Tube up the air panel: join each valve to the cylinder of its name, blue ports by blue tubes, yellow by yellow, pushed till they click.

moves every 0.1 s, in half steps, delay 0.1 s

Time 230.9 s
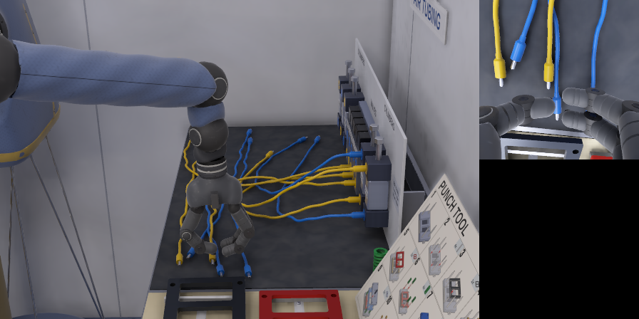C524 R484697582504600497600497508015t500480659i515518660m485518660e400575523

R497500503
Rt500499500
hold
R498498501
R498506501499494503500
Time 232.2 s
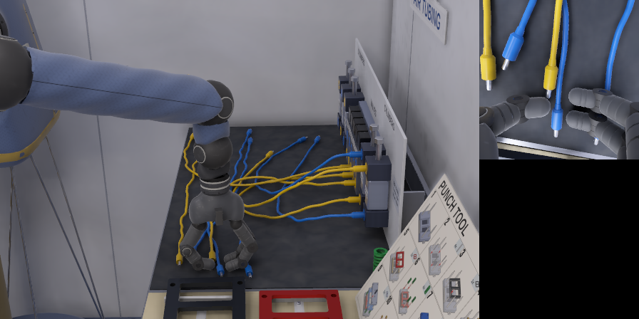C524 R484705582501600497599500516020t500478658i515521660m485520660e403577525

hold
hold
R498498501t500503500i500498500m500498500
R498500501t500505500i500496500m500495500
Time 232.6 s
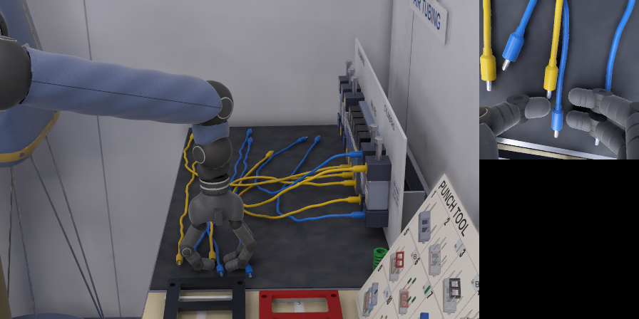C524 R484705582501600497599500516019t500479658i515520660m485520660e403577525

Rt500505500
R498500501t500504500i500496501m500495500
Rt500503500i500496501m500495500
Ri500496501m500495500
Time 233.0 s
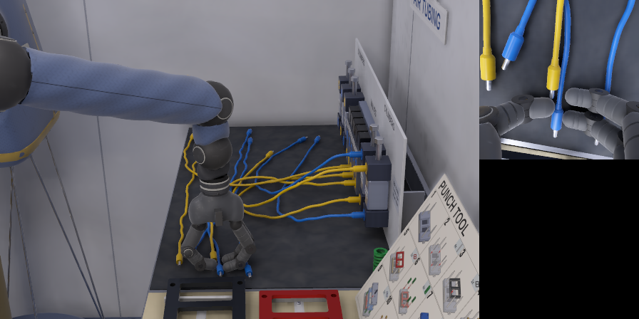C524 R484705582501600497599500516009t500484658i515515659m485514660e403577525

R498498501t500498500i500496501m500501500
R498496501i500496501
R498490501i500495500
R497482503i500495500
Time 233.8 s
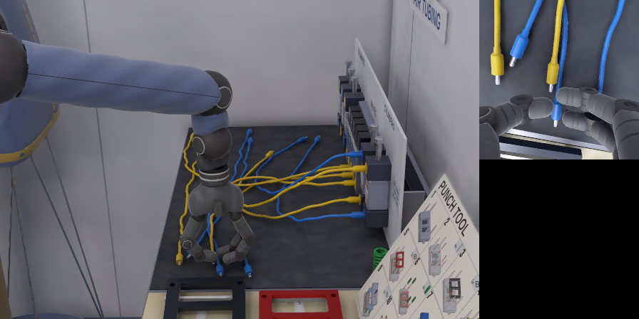C524 R484698582501600497599499516006t500482658i515505660m485515660e401574524

R498474501t500504500i500502500m500497500
Rt500505500m500495500
Rt500505501
R499496503t500505500m500495500
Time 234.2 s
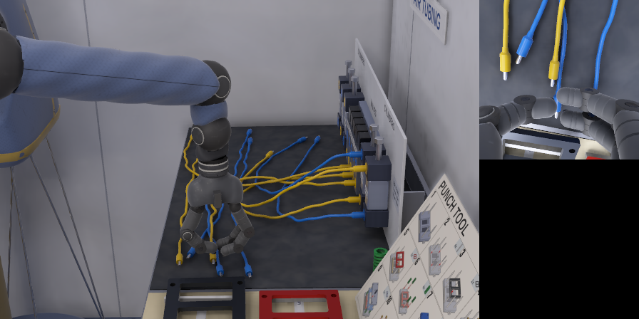C524 R484695582501600497599500516000t500487658i515507660m485511660e401573524

Rt500504500m500496500
Rt500501499i500499499m500499499
R498502501t500498500i500500499m500501500
R498508501t500494500i500506500m500506500
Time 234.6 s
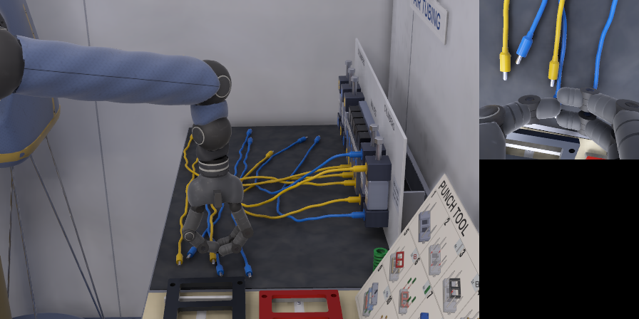C524 R484695582501600497599500516000t500490658i515506660m485508660e401573524

R498510501t500490501i500512501m500510501
Rt500490500i500513501m500511500
Rt500493500
hold
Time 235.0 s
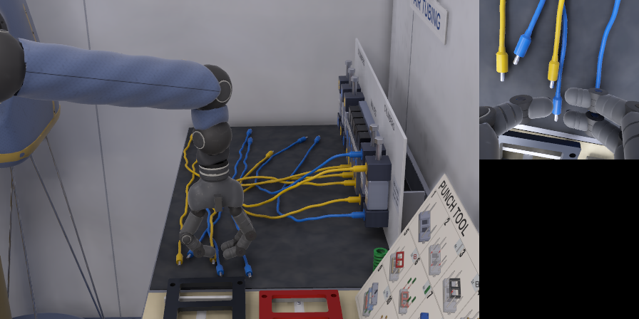C524 R484697582501600497599500516017t500479658i515519660m485519660e401574524

hold
hold
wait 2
R494480507
R490462516
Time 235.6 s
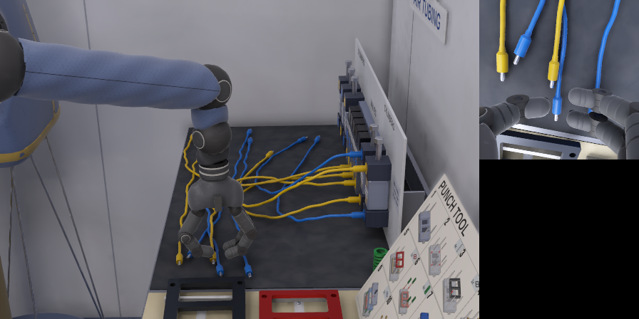C524 R483696582501600497599500516020t500478658i515520660m485521660e401574524

R487448535e503480505
R487444552e516470515
R491444575500498500500
R492450592501492502500
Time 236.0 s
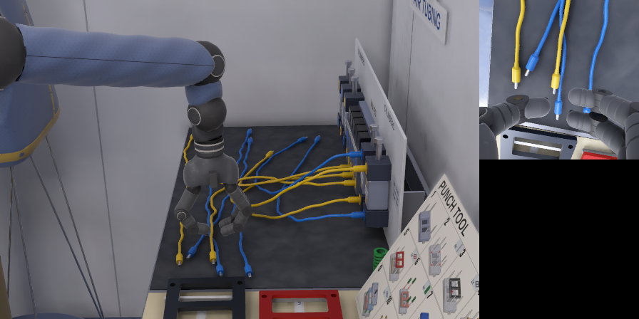C524 R481685593501600497599499517020t500478658i515520660m485521660e403568527

R493460594501480502500e547470535
R494470591500470500500e549470539
R496474586500464500500
R496478581501462502500
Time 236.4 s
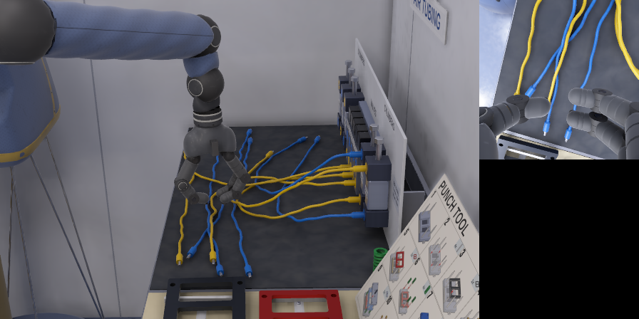C524 R480678610502600496594500533020t500478658i515520660m485521660e411562533

R497484574501464502500
R497486574500464500500e537480533
R498486572500464500500e536478534
R499486569500462500500e536486534
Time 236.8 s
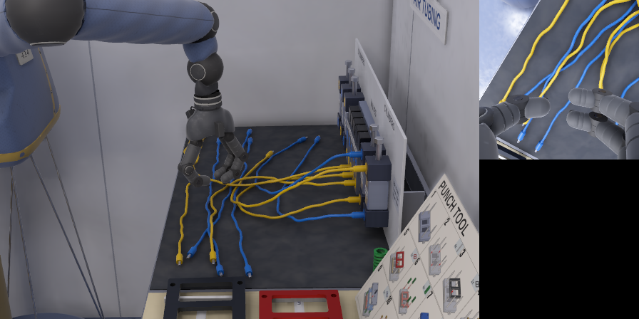C524 R480675628502600497580500560020t500478658i515520660m485521660e424556544

R498490567501462502500e536490534
R499492564501464502500e536492534
R499492564502464499500e531488534
R499492564502464499500
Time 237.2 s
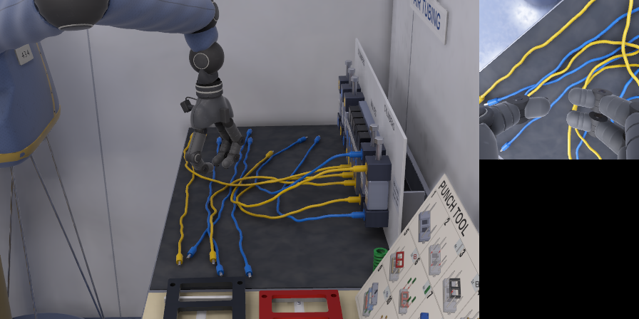C524 R480674642503600498560500580020t500478658i515520660m485521660e432552553

R500492562500462500500
R499494560500464500500
R499496560500464500500
R499496560500464500500e530494537
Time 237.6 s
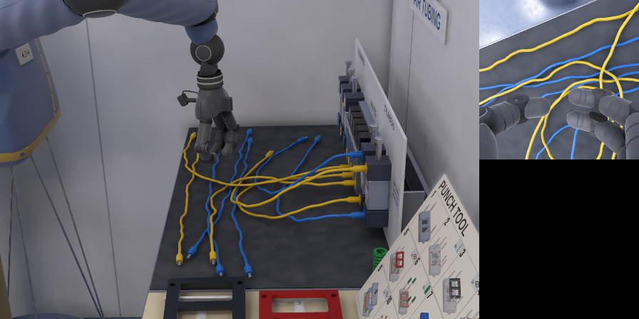C524 R481673655503600498535500594020t500478658i515520660m485521660e440550562

R501496559500464500500e528492538
R501496559500462500500e527492540
R499496560500462500500e527496538
R499496560502464499500e525496539
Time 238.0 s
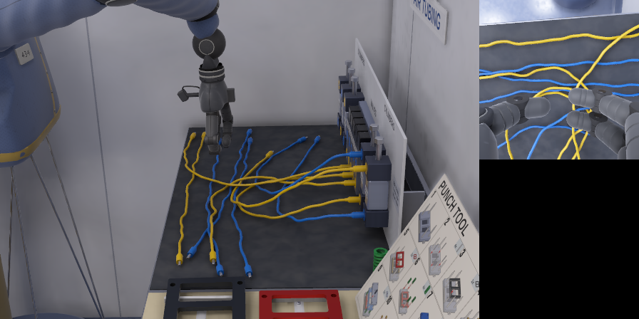C524 R481673666503600499510501599020t500478658i515520660m485521660e446548570

R501498559502464499500
R503498558500464500500
R501498559500464500500
R501498559500464500500
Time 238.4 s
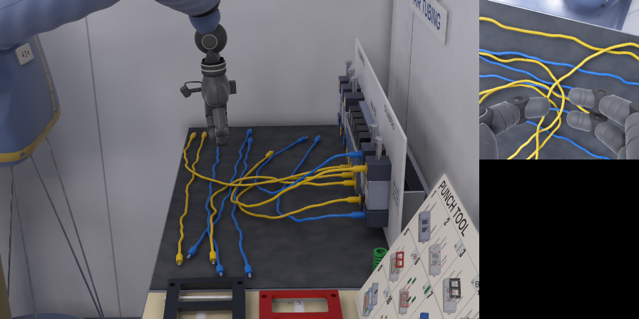C524 R482673679503600500483500599020t500478658i515520660m485521660e452546580

R501500559500462500500e524496546
R502502561500462500500e523496545
R502500561500464500500e523498549
R502502561500464500500e522500547
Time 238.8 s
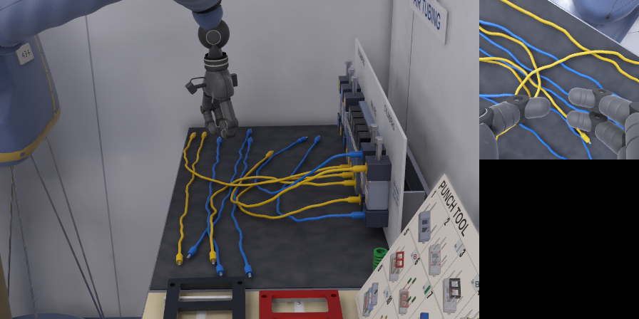C524 R483673691503600501456500590020t500478658i515520660m485521660e457545591

R503502563502464499500e520502548
R503502563502464499500
R503502563500464500500
R503504565499462498500
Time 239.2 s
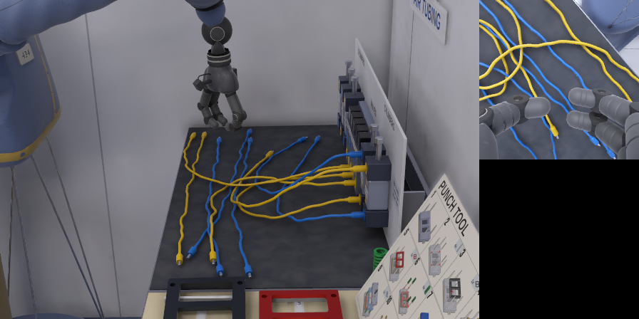C524 R484674706502600502430500572020t500478658i515520660m485521660e463544607

R505506568499462498500
R505506568500464500500e518502562
R504508571500464500500e517502560
R507508572502464499500e515504566
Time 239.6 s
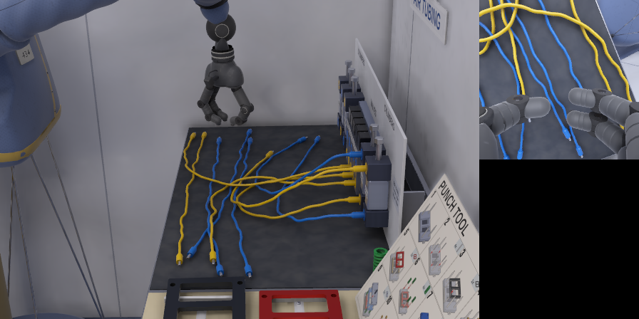C524 R485676721501600502413500549020t500478658i515520660m485521660e467544621

R508512578502464499500
R509514582500464500500
R512518587500466500500
R514522593501472497500e513518589
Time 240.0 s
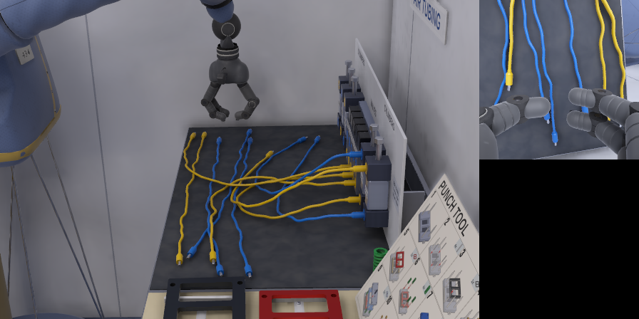C524 R488679736500600503404499527020t500478658i515520660m485521660e470545634

R518530595501484497500e512526593
R520534595e512538593
R522540580e512546578
R524540562e509542562
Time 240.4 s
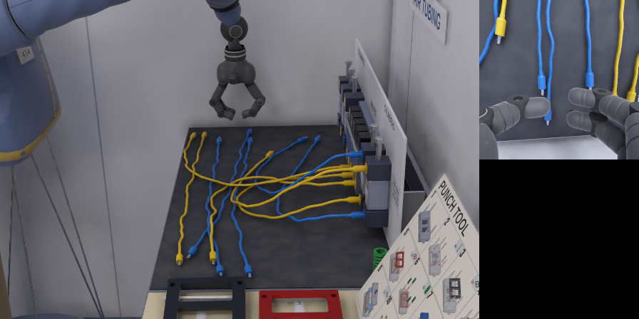C524 R492687756500600503401499516020t500478658i515520660m485521660e473550655

R523538540
R518534525
R514524511
R509516505
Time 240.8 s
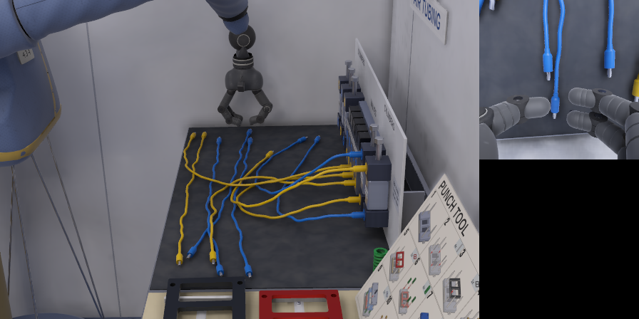C524 R497696764500600503401500517020t500478658i515520660m485521660e475559666

R503508503
R501502502
hold
hold
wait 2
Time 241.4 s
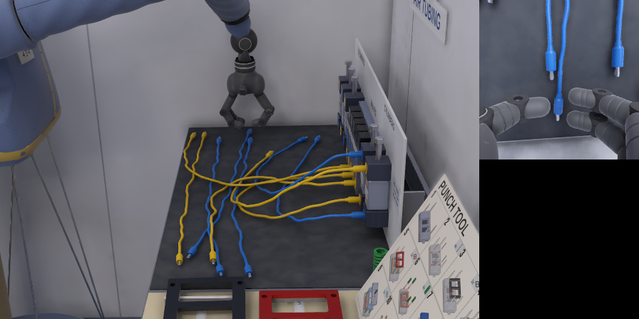C524 R498697765501600504401500517020t500478658i515520660m485521660e475560667

R497498499
hold
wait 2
R497508499
R497518499500498500500
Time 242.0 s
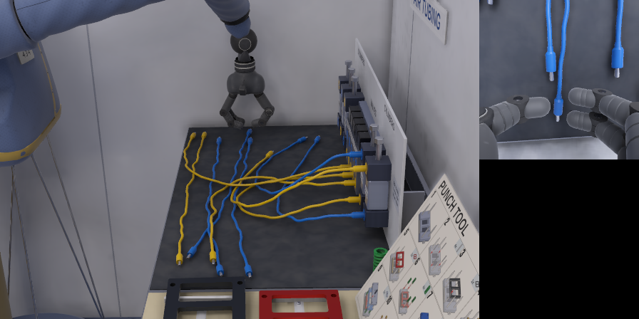C524 R498697764501600504401500517020t500478658i515520660m485521660e475560666

R497524499
R497526499
R497524499
R498518501
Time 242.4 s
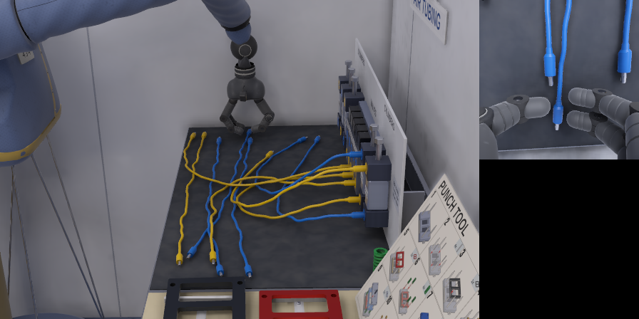C524 R498703764500600504401500516020t500478658i515520660m485521660e476565667

R498508501
R496502502
hold
hold
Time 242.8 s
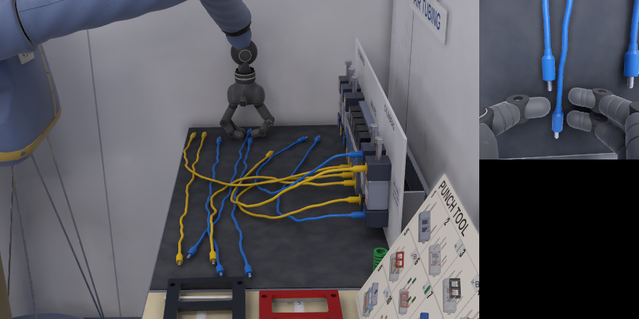C524 R498705764500600504401500516020t500478658i515520660m485521660e476566667

Rt500505500i500496500m500496500
R499500503500498500500t500506500i500495500m500495500
R499502503i500495500
Rt500503500i500495500m500495500
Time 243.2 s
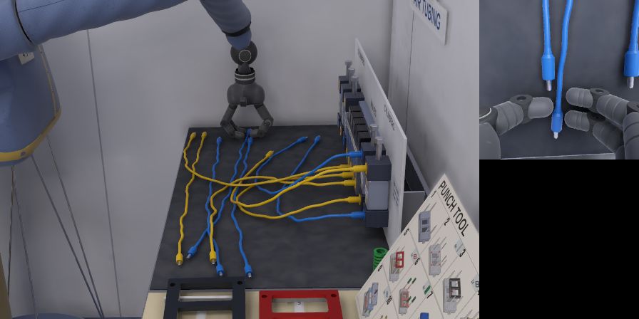C524 R498705764500600504401500515012t500482658i515517660m485517660e476566667

Rt500503500i500496500m500495500
R498498501t500503500i500496500m500495500
Rt500503500i500496501m500495500
R498496501t500504500i500496501m500501500
